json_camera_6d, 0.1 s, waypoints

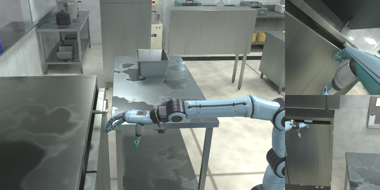R -87 178 1215, -49 74 46, -85 -51 -9, 114, tips 18 -13 147, 25 124 148, 4 125 149, -15 125 145, -34 123 122. Camera 965, 1 -90 -45
{"arm": {"position": [-0.087, 0.178, 1.215], "rotation": [-0.167, 0.438, -0.883, -0.855, -0.511, -0.092], "gripper": 0.114, "thumb": [0.018, -0.013, 0.147], "index": [0.025, 0.124, 0.148], "middle": [0.004, 0.125, 0.149], "ring": [-0.015, 0.125, 0.145], "little": [-0.034, 0.123, 0.122]}}

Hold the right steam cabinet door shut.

{"arm": {"position": [-0.101, 0.179, 1.213], "rotation": [-0.167, 0.437, -0.884, -0.851, -0.517, -0.095], "gripper": 0.114, "thumb": [0.018, -0.013, 0.147], "index": [0.025, 0.125, 0.148], "middle": [0.004, 0.125, 0.149], "ring": [-0.015, 0.125, 0.145], "little": [-0.034, 0.122, 0.123]}}
